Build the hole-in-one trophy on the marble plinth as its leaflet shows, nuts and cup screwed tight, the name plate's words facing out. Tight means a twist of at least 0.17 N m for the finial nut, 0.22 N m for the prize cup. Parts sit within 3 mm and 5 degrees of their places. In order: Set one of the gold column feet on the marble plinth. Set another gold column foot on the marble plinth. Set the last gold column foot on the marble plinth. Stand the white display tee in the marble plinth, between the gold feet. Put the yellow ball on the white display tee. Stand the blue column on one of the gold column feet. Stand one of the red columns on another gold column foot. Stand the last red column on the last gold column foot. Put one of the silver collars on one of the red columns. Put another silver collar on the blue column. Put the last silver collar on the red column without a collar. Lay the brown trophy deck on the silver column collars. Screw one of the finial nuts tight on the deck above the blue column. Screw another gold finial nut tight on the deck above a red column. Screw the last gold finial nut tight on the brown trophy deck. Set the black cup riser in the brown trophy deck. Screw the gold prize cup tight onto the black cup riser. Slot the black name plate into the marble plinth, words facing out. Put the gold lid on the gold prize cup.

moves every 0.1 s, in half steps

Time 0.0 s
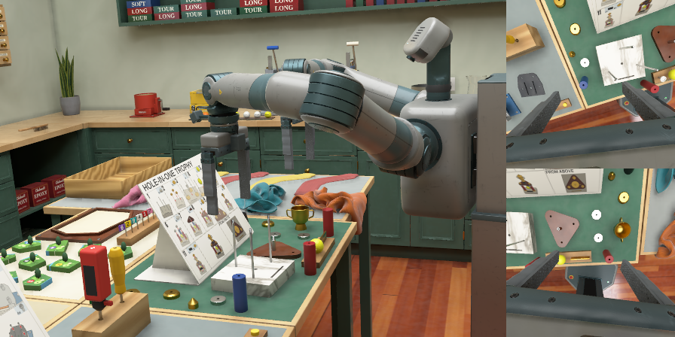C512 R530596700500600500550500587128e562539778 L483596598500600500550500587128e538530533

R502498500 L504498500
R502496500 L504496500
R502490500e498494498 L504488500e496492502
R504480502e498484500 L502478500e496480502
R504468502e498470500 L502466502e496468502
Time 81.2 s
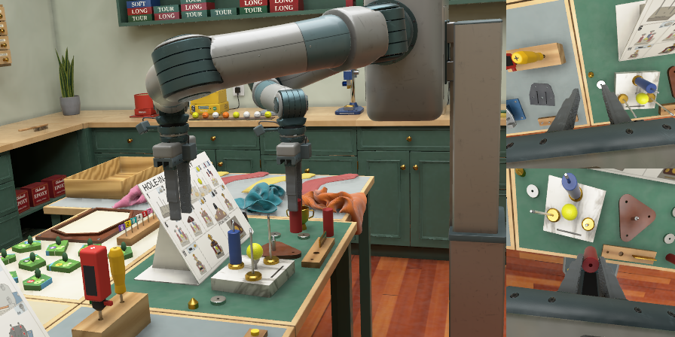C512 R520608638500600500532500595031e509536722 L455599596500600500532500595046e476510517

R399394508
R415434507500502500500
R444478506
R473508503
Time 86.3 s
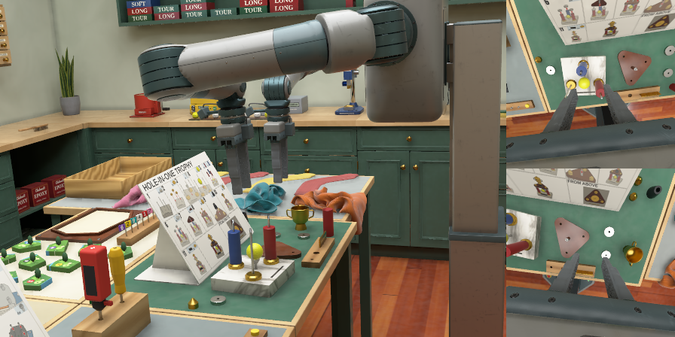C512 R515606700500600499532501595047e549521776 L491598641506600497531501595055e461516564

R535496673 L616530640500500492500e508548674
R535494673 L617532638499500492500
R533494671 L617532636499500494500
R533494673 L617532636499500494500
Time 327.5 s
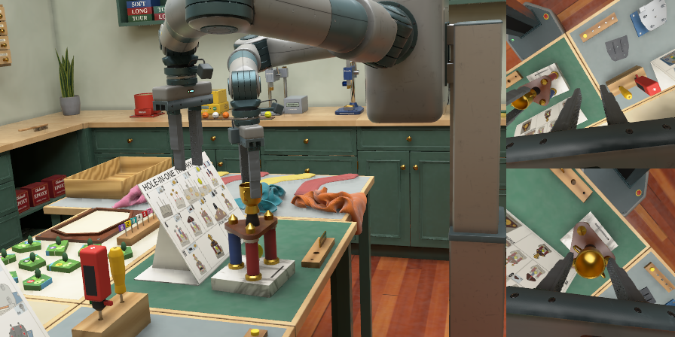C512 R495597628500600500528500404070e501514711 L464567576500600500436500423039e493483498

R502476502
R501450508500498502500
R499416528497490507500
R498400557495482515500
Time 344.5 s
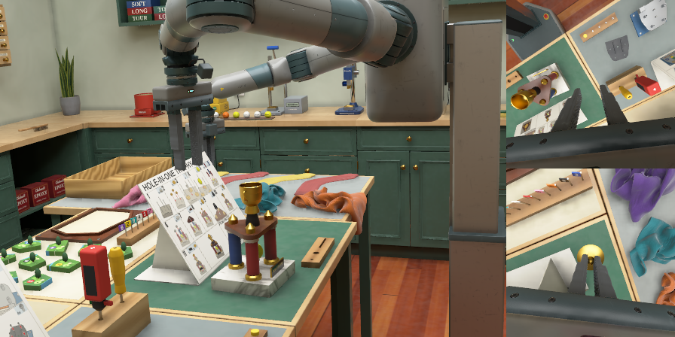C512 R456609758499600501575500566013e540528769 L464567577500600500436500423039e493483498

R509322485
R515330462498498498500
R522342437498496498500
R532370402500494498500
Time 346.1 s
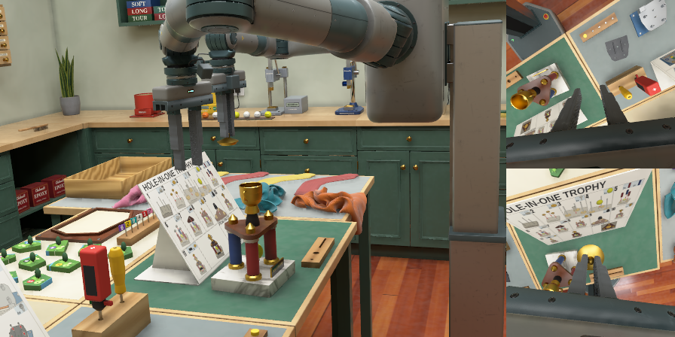C512 R480569676500600501565499576013e521509753 L464567577500600500436500423039e493483498

R555488333498492500500
R555488333498492500500
R553490333498492500500
R553504337498492500500
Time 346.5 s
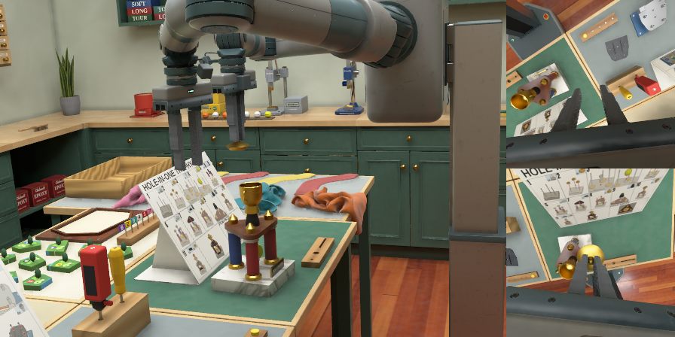C512 R488567650500600501561499579013e509508734 L464567577500600500436500423039e493483498

R551524345498492500500
R542558374498492500500
R532586406
R520588447
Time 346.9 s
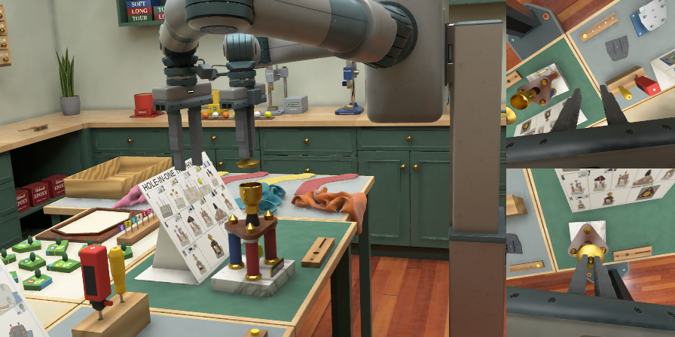C512 R494576630500600501558499581013e502513715 L464567576500600500436500423039e493483498

R513572476
R507542493
hold
hold
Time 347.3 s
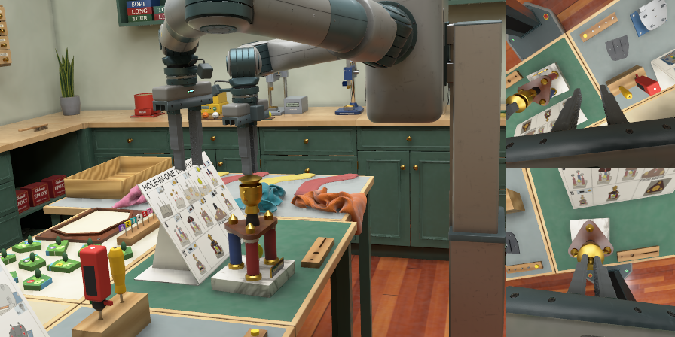C512 R495584628500600500558500581013e502519713 L464567577500600500436500423039e493483498

hold
hold
hold
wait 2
R504498503
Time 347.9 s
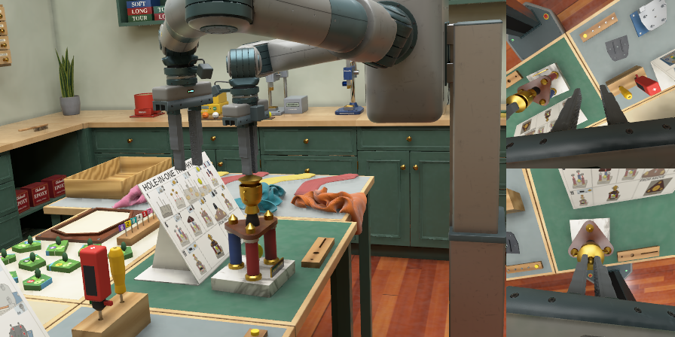C512 R495584628500600500558500581013e502519713 L464567577500600500436500423039e493483498

hold
R504498503
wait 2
R504500503
R504504503
R504508501
R504510501
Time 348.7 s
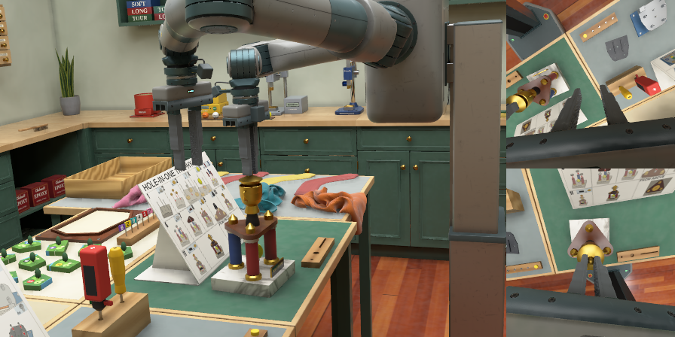C512 R495585628500600500558500581013e502519713 L464567577500600500436500423039e493483498

R502510500
R502508500
R502508500
R504508501
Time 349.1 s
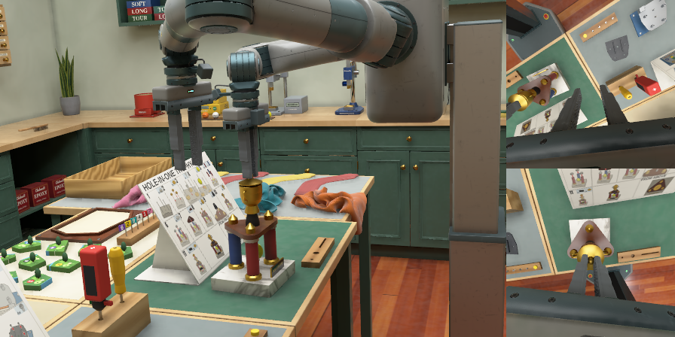C512 R495587628500600500558500581013e502521713 L464567577500600500436500423039e493483498

R504508503
R504504503
hold
hold
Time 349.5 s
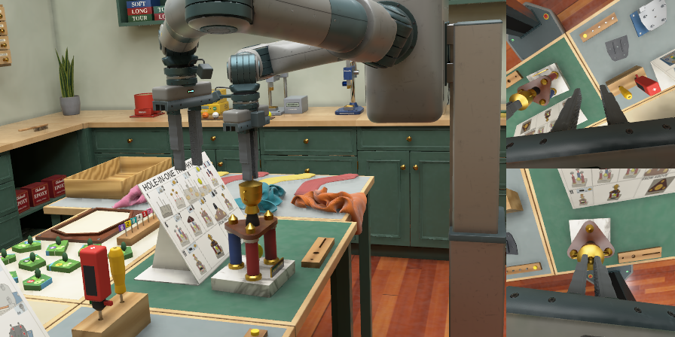C512 R495588628500600500558500581013e503521713 L464567576500600500436500423039e493483498

R504500503500500500515
hold
hold
hold
R504486503
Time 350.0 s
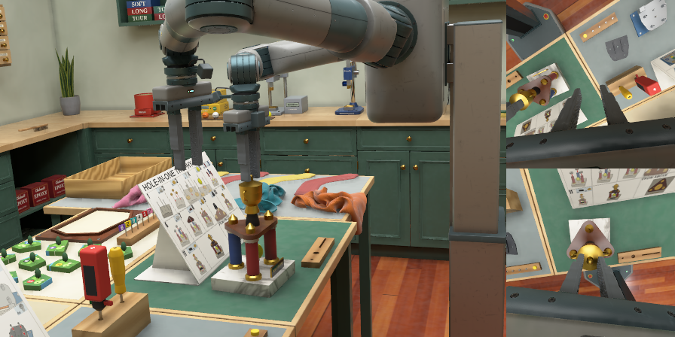C512 R495588628500600500558500581028e503521713 L464567577500600500436500423039e493483498

R505464505
R513448529
R528442568
R545458610
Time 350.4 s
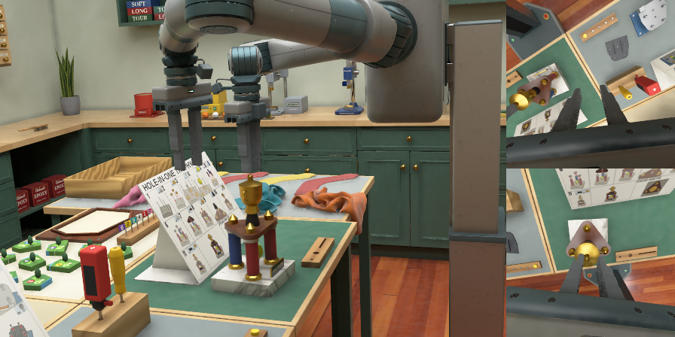C512 R496582631500600500558500581028e503518717 L464567576500600500436500423039e493483498

R557486643
R564512658
R567530665
R567536665e599516655
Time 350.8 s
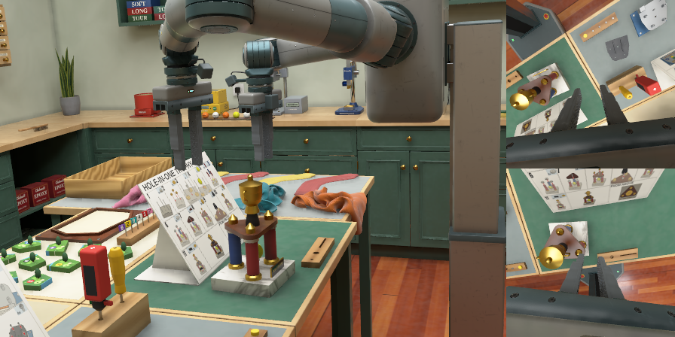C512 R505581655499600499558501581028e513517739 L464567577500600500436500423039e493483498

R567536663e612510651
R562548650
R555568628
R541580595
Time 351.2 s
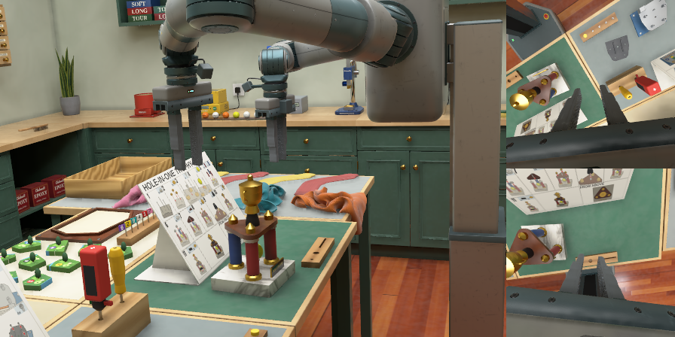C512 R514589679500600499558501581028e531521762 L465567577500600500436500423039e493483498

R526574558
R511554527502500500500
R504530509
R502512502
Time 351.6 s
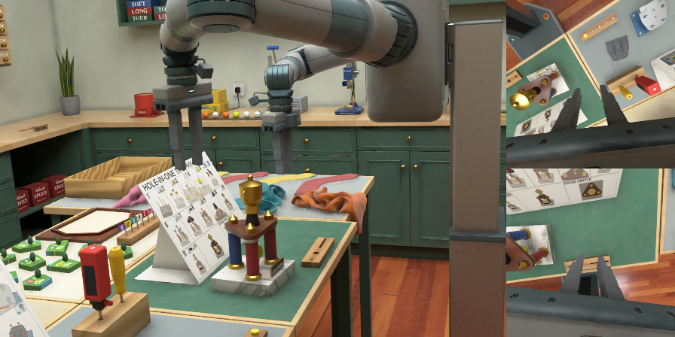C512 R517599686500600500558500581028e538527768 L464567577500600500436500423039e493483498

hold
hold
hold
hold
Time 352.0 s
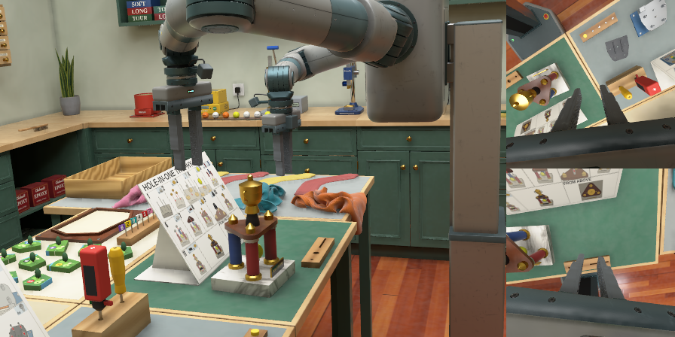C512 R517599686500600500558500581028e539527768 L464567577500600500436500423039e493483498

hold
hold
hold
hold
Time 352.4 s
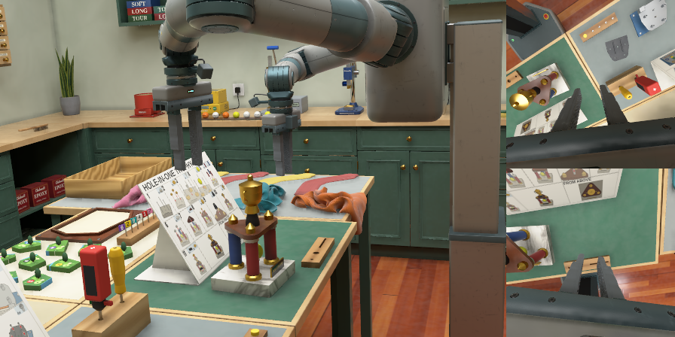C512 R517599686500600500558500581028e539527768 L464567577500600500436500423039e493483498

hold
hold
hold
hold
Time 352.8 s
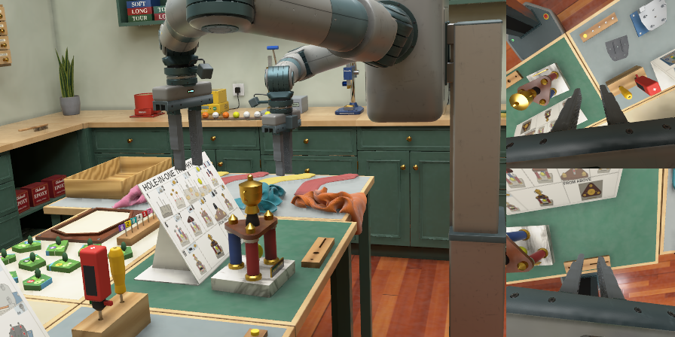C512 R517599686500600500558500581028e538527768 L464567577500600500436500423039e493483498

done
